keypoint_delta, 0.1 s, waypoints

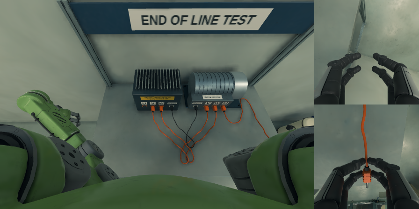R 661 708 114, 0 100 -2, 100 0 -8, 1, tips 18 -9 145, 18 9 145, -18 15 146, -18 -15 146. L -490 667 246, 0 100 0, -95 0 -30, 27, tips 19 22 146, 18 -21 147, -18 -22 147, -18 22 146. Base. Head 0 61. Camera 779, 0 87 49, 100 0 0

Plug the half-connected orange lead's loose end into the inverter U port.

R500495500504501500495501500t500527482i500461471m500454468r500545468 L500500500504500501496500498t500500500i500500500m500499500r500500500 B500500500 E504497
